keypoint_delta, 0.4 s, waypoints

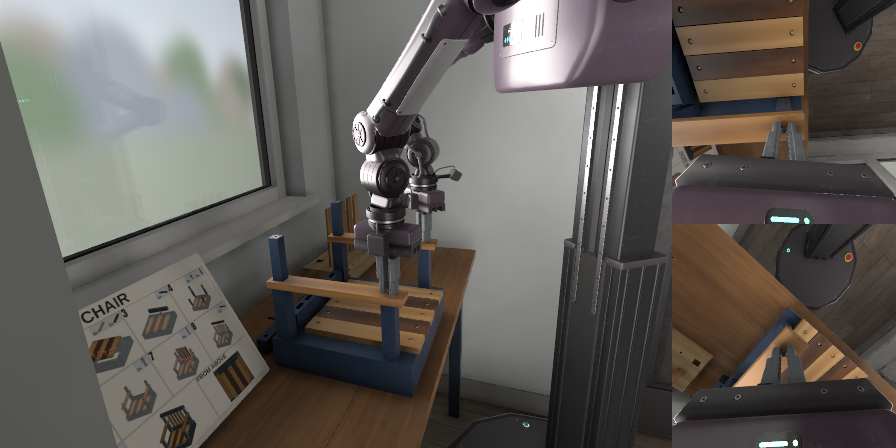R 199 327 943, 0 100 0, 36 0 -93, 9. L 75 327 669, 0 100 0, 83 0 -55, 9. Base. Camera 546, -2 29 96, 100 7 0

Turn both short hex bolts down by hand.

R500500501504499492497499508 L500500500493500504509500498 B500500500
